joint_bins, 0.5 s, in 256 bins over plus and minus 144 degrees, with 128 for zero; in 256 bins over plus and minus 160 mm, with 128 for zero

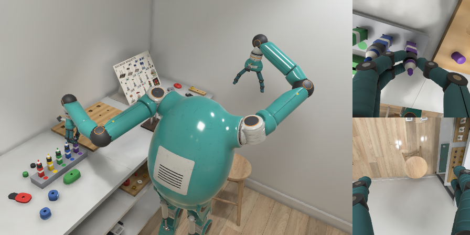R joints 115 51 -52 99 119 -115 -6, 361 -90 1233, 0 0 -100, 0 100 0, 126, tips 0 -75 146, 12 74 147, -12 74 147. L joints -63 18 76 104 -103 98 -54, -222 594 897, 1 -3 -100, 97 25 1, 14, tips 0 17 145, 12 -15 146, -12 -15 146. Torso joints 475. Base. Camera -1047 -433 1896, 74 39 -55, 52 -85 9

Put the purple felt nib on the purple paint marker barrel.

128 128 128 128 128 128 128 255 128 128 128 128 128 128 128 128 128 129 127 129 129 126 129 72 0 128 128 128 128 128 129 128 129 128 128 128 128 128
